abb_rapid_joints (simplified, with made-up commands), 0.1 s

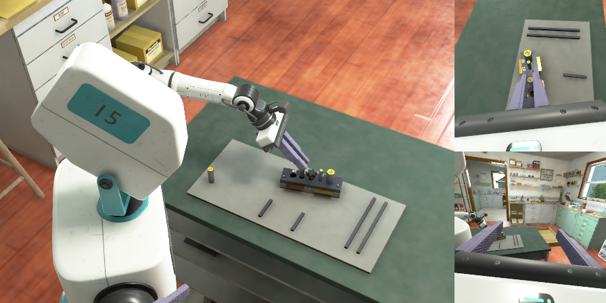R joints -4 52 112 142 -41 94 23, 191 -297 466, 84 54 -7, 53 -84 -8, 128. L joints 59 78 -67 105 -96 47 -2, 542 359 102, 55 -28 -79, -46 -89 0, 13. Torso joints 347. Base. Camera 161 -837 1363, 10 71 -70, 98 -19 -5
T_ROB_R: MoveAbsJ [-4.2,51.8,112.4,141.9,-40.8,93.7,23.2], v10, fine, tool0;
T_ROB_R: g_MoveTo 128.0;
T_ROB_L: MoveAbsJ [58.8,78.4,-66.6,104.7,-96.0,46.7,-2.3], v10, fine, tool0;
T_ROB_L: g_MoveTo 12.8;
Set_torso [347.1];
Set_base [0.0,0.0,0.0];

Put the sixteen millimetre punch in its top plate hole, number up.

T_ROB_L: MoveAbsJ [58.8,78.5,-66.5,104.7,-95.8,46.7,-2.6], v10, fine, tool0;
T_ROB_L: g_MoveTo 8.5;
Set_base [0.1,0.0,0.0];
